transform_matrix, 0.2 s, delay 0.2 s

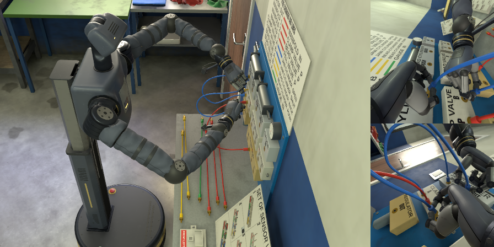R 633 122 1043, 64 56 -53, -4 71 70, 2, tips 18 34 106, 19 58 107, 7 45 62, -10 43 56, -22 42 51. L 633 116 1155, 67 -24 -70, -2 94 -34, 2, tips 18 -34 106, 19 -58 108, 7 -45 63, -10 -43 55, -22 -42 51. Base. Camera 407 -1213 2197, -2 73 -68, 100 4 1
right matrix: -0.768 -0.036 0.639 0.633 0.430 0.710 0.557 0.122 -0.474 0.703 -0.530 1.043; gripper: 0.002; thumb: 0.018 0.034 0.106; index: 0.019 0.058 0.107; middle: 0.007 0.045 0.062; ring: -0.010 0.043 0.056; little: -0.022 0.042 0.051
left matrix: -0.742 -0.018 0.670 0.633 -0.242 0.940 -0.243 0.116 -0.625 -0.342 -0.702 1.155; gripper: 0.002; thumb: 0.018 -0.034 0.106; index: 0.019 -0.058 0.108; middle: 0.007 -0.045 0.063; ring: -0.010 -0.043 0.055; little: -0.022 -0.042 0.051
base: 0.000 0.000 0.000

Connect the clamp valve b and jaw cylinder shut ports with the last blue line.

right matrix: -0.797 -0.039 0.602 0.635 0.405 0.706 0.581 0.125 -0.448 0.708 -0.547 1.041; gripper: 0.000; thumb: 0.019 0.042 0.102; index: 0.020 0.049 0.102; little: -0.021 0.041 0.051
left matrix: -0.764 -0.020 0.645 0.637 -0.232 0.941 -0.245 0.116 -0.603 -0.337 -0.723 1.153; gripper: 0.000; thumb: 0.019 -0.042 0.102; index: 0.020 -0.049 0.102; little: -0.022 -0.042 0.050
